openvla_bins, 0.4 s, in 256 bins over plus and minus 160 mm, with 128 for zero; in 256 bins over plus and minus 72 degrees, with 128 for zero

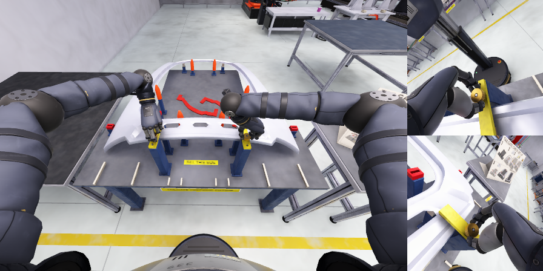R 185 4 627, -1 65 76, 98 -15 14, 25, tips 14 26 124, 23 67 125, 5 65 124, -10 43 56, -22 42 51. L -215 -1 631, 1 64 77, -23 -75 63, 26, tips 17 -25 124, 23 -66 125, 6 -66 124, -10 -42 56, -22 -42 51. Base. Head 0 50. Camera 773, 0 -64 -77

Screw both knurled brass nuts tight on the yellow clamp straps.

127 128 128 128 158 164 32 123 109 133 129 139 131 128 136 131 128 128 128 128 128 128 127 127 128 127 159 164 35 127 147 134 129 119 130 129 121 130 128 128 128 128 128 128 128 128 128 128 128
